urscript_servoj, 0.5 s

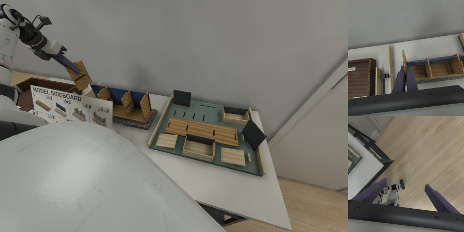R joints 121 80 -90 117 -71 114 -114, 330 -380 1121, 0 0 -100, -42 -91 0, 128. L joints 126 105 -86 55 -109 90 -26, 242 846 1071, 41 22 -88, 48 -88 0, 5. Torso joints 391. Base. Head 43 45. Camera 129 56 1363, 52 48 -71, 68 -73 0
servoj([2.1047, 1.4026, -1.5760, 2.0425, -1.2335, 1.9871, -1.9932]) # right
rq_move(0) # right
servoj([2.2038, 1.8277, -1.5065, 0.9609, -1.9041, 1.5745, -0.4537]) # left
rq_move(244) # left
set_torso([0.391])
set_base([0.000, 0.000, 0.0000])
set_head([0.7508, 0.7842])

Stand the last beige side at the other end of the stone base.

servoj([2.2003, 1.9172, -1.7057, 1.0094, -1.7888, 1.3985, -0.4478]) # left
rq_move(254) # left
set_base([0.000, 0.000, 0.0002])
set_head([0.7487, 0.7836])
